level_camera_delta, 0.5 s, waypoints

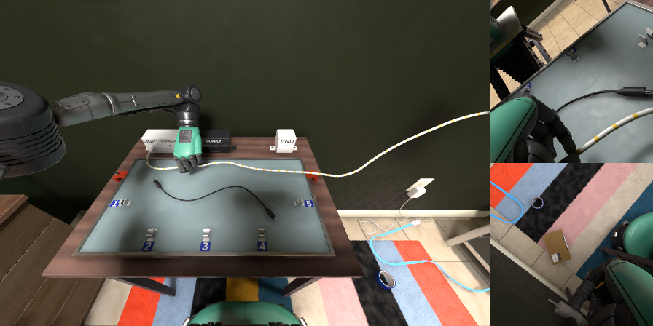R 581 199 352, -3 68 73, 3 73 -68, 0, tips 18 35 106, 19 57 107, 6 45 63, -10 43 56, -22 41 51. L -181 397 355, -1 100 0, -1 0 100, 0, tips 18 -37 107, 19 -52 109, 7 -44 63, -10 -41 57, -21 -41 52. Base. Head 0 35. Camera 430, 0 72 69, 100 0 0

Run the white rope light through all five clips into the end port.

R464540446490501500499t502516492i504483487m500499500r500500500l501500501 L446473446499575499501t503480486i505519484m500499500r500498499l500500500 B500500500
